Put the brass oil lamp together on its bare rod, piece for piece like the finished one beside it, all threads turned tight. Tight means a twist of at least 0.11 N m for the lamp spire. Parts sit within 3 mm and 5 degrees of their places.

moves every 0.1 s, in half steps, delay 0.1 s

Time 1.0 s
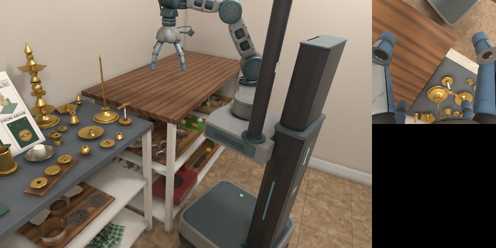C529 R486586539500600500433500426160t500407658i593500658m500593658r407500658e550529549

hold
R500494500
R500482500e500482500
R500464500e500464500
R500450500e500452500
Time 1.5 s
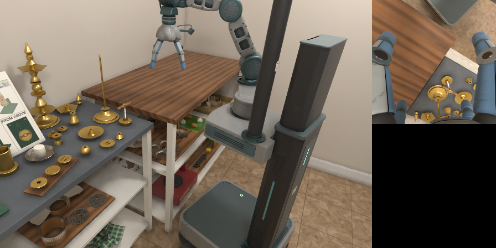C529 R486582539500600500433500426160t500407658i593500658m500593658r407500658e550525549

R500446500e502446500
R500452500e502452500
R500460500e500460500
R500468500e498468500
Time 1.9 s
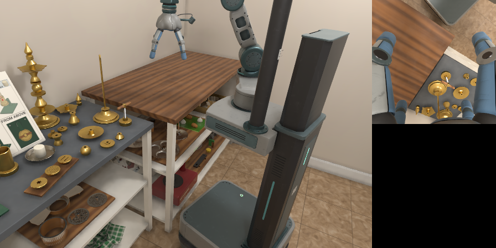C529 R486571539500600500433500426160t500407658i593500658m500593658r407500658e550515549

R500480500e498480498
R500494500e496496500
Re498502500
hold
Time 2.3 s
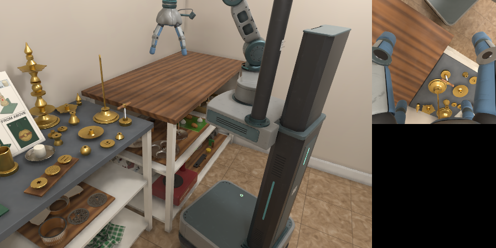C529 R486569539500600500433500426160t500407658i593500658m500593658r407500658e549513549

hold
hold
B500500501
B500500505
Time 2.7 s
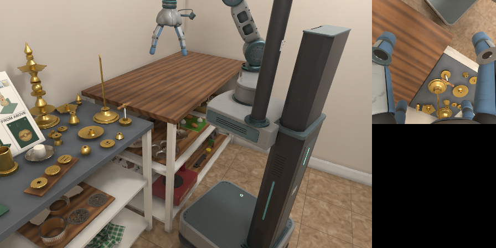C529 R486569539500600500433500426160t500407658i593500658m500593658r407500658e550513549

B499500510
B498500516
B498500521
B498500526
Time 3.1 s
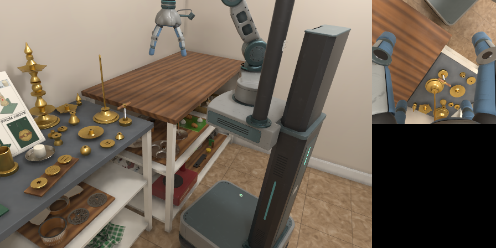C529 R485569534500600500436500423160t500407658i593500658m500593658r407500658e548513547

B498500530
B497500534
R500500498 B496500539
B496500544
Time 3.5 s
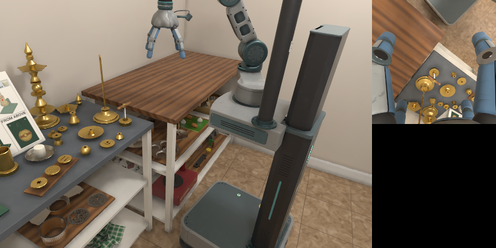C529 R482569523500600500444500417160t500407658i593500658m500593658r407500658e544513542

B496500548
B496500551
B495500555
B495500559
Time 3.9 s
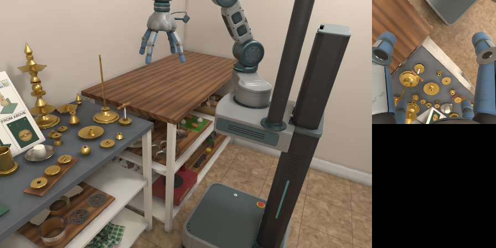C529 R481569505500600500458500409160t500407658i593500658m500593658r407500658e538513534

B494500563
B494500566
B494500569
B494500572
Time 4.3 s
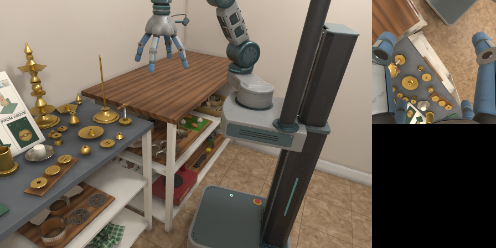C529 R483569482500600500477500403160t500407658i593500658m500593658r407500658e534513522

B493499575
R501498498 B493499578
B493499580
B493499581
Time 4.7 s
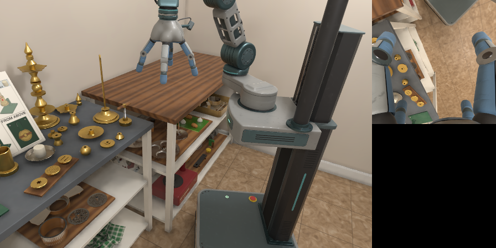C529 R492569456500600500500500400160t500407658i593500658m500593658r407500658e532512506

B493499583
R500500500 B493499584
B492499585
B492499585
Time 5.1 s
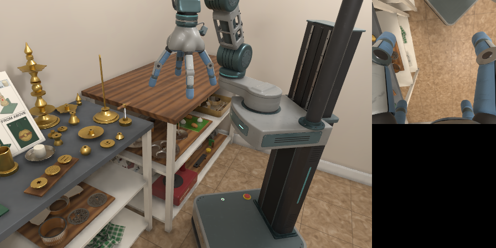C529 R507569431500600500526500403160t500407658i593500658m500593658r407500658e533513490

B492499586
B493499586
B493499586
B493499585
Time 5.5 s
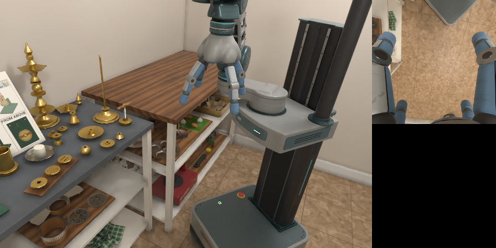C529 R530569410500600500550500413160t500407658i593500658m500593658r407500658e539513474

B492499584
B493499583
B493499582
B493499580
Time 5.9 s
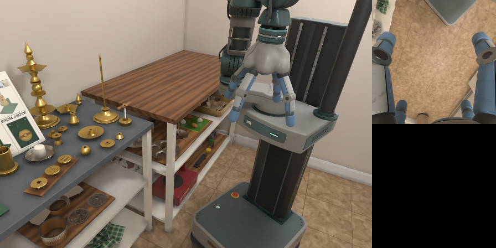C529 R556569397500600500571500429160t500407658i593500658m500593658r407500658e549513461

B493499577
B494499575
B494499573
B494499571
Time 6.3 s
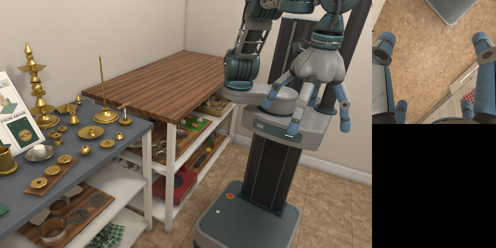C529 R582569390500600500585500447160t500407658i593500658m500593658r407500658e560513451

B494499568
B494499564
B495499561
B496499557
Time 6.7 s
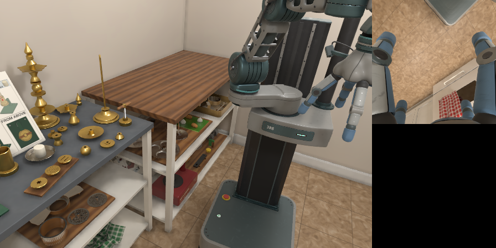C529 R606569390500600500594500466160t500407658i593500658m500593658r407500658e572513445

R498500499 B496499554
B496499550
B496499546
B496499541
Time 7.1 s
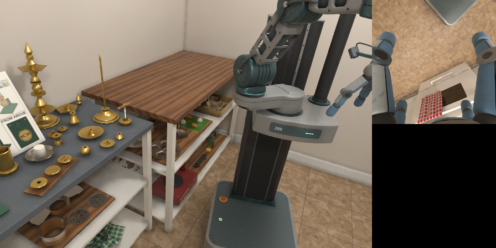C529 R623569393500600500598500481160t500407658i593500658m500593658r407500658e582513442

B497499537
B498499532
R498500499 B498499528
B498499523
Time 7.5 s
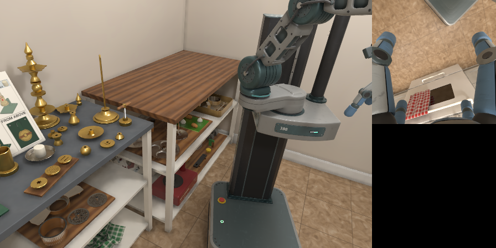C529 R635569396500600500600500491160t500407658i593500658m500593658r407500658e588513441

B498499519
R497500500 B499499514
B500499508
hold
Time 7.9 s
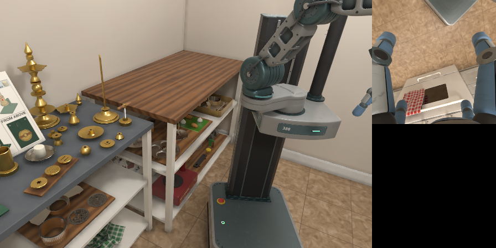C529 R639569398500600500600500495160t500407658i593500658m500593658r407500658e590513441

B501499499
B504499493
B508499486
B511499480
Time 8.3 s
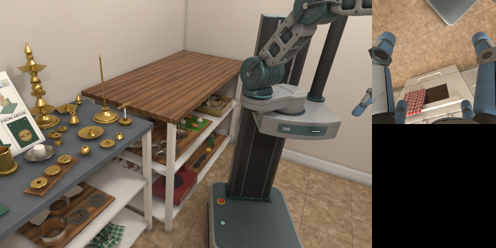C529 R636569396500600500600500492160t500407658i593500658m500593658r407500658e589513440

B513499476
B516499472
B519499466
B522499461
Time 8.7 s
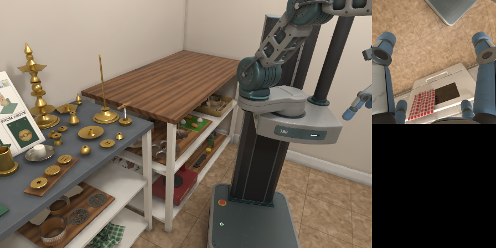C529 R624569387500600500598500482160t500407658i593500658m500593658r407500658e582513435

R498500499 B525499457
B527499453
B529498448
B531498443
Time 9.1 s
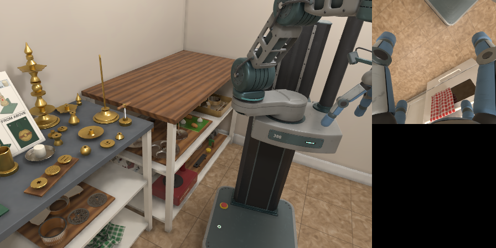C529 R603569374500600500594500467160t500407658i593500658m500593658r407500658e569513428

B534498440
B535498437
R498500499 B537498432
B538498429
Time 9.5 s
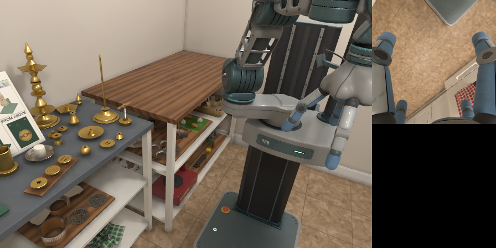C529 R573569362500600500585500448160t500407658i593500658m500593658r407500658e551513423

B539498426
B540497423
B541497421
B542497420
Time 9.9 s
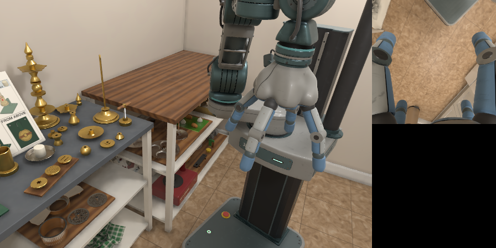C529 R536569357500600500570500428160t500407658i593500658m500593658r407500658e530513421

B542497420
B542497418
B542497419
B542497419
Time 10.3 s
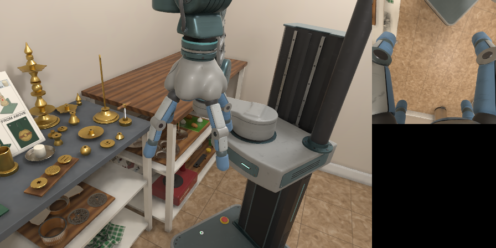C529 R498569362500600500549500413160t500407658i593500658m500593658r407500658e508513425

B541497420
B540497422
B539497424
B538497426
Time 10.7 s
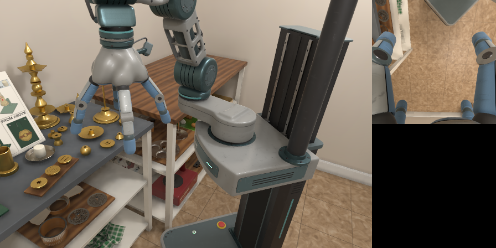C529 R463569375500600500526500404160t500407658i593500658m500593658r407500658e489513434

B536497429
B534497434
B533497438
B531498443
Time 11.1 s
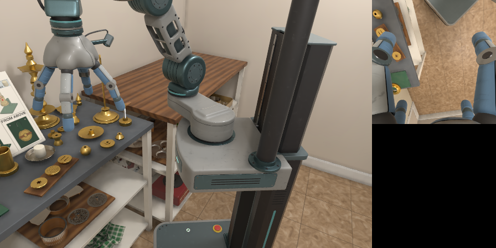C529 R436569394500600500505500400160t500407658i593500658m500593658r407500658e474513446

R500500500 B529498447
B526498452
B523498456
B521499463
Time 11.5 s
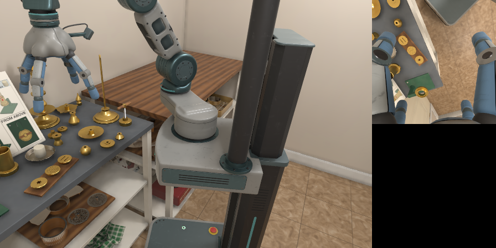C529 R419569412500600500488500401160t500407658i593500658m500593658r407500658e465513457

B518499468
B515499473
R501500498 B512499476
B510499482
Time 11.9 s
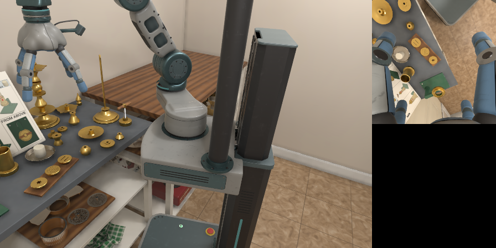C529 R410569423500600500479500402160t500407658i593500658m500593658r407500658e460513464

R501500498 B507499488
B503499493
hold
hold
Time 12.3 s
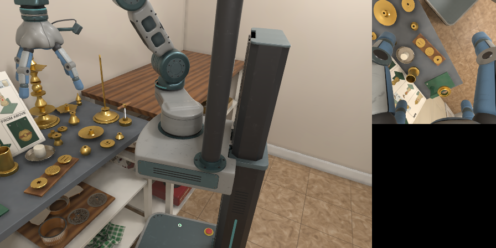C529 R408569425500600500477500403160t500407658i593500658m500593658r407500658e459513465

hold
hold
hold
hold
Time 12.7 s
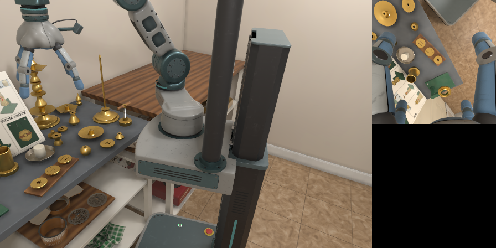C529 R408569426500600500477500403160t500407658i593500658m500593658r407500658e459513465

hold
hold
B502500495
B509500483
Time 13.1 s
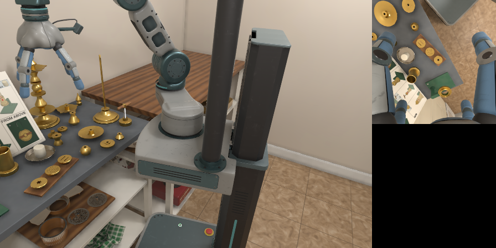C529 R408569426500600500476500403160t500407658i593500658m500593658r407500658e459513466

B515500472
R496502505 B516500474
B510500488
hold
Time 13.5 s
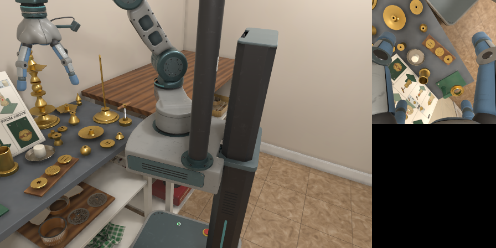C529 R402569437500600500469500405160t500407658i593500658m500593658r407500658e456513472

hold
hold
hold
R500500500
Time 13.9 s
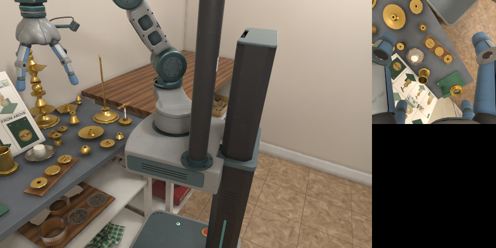C529 R402569436500600500470500405160t500407658i593500658m500593658r407500658e456513471

hold
hold
hold
hold
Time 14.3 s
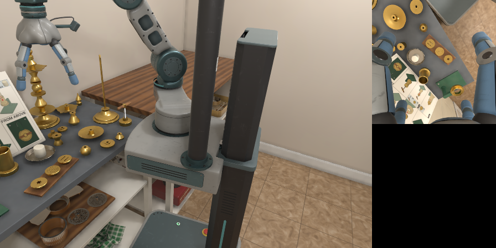C529 R402569436500600500469500405160t500407658i593500658m500593658r407500658e456513472

hold
Re515500500
Re524500499
Re527500498
